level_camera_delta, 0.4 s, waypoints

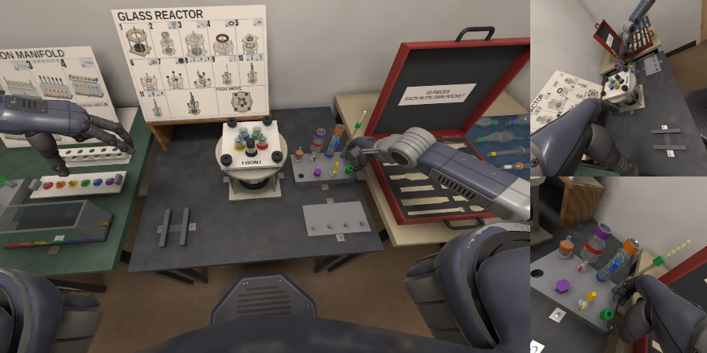R 294 553 406, 0 100 0, -8 0 100, 33, tips 15 23 124, 24 71 125, 6 71 125, -10 40 66, -22 39 59. L -322 314 241, 0 100 0, -86 0 -51, 96, tips 15 11 123, 24 -105 124, 6 -105 125, -10 -40 66, -22 -39 59. Base. Camera 608, 0 84 54, 100 0 0

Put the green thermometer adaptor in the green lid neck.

R499530500500500500496t500503500i499498500m500498500r500500500l500500499 L500500500500500500500t500500500i500500501m500500500r500500499l500500500 B500500500
